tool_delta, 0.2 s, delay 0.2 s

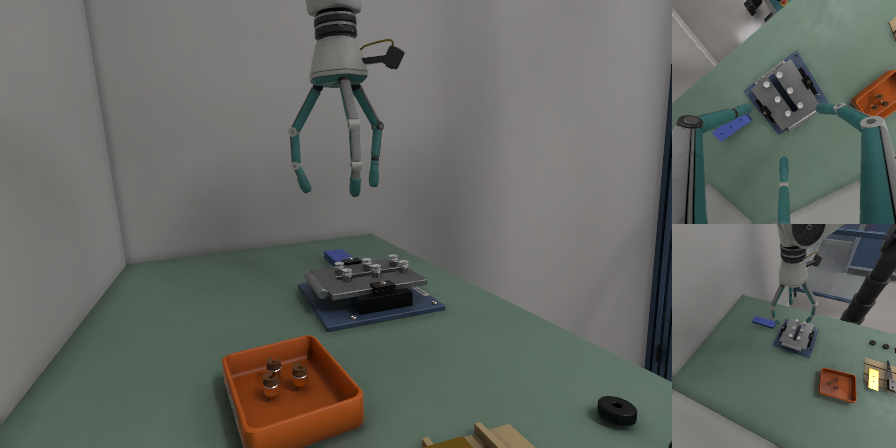R 10 55 608, 0 100 0, -75 0 -66, 109, tips 0 -61 200, 53 31 200, -53 30 200. Base. Camera 1111, -1 19 98, 100 6 0

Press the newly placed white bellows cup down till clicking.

done
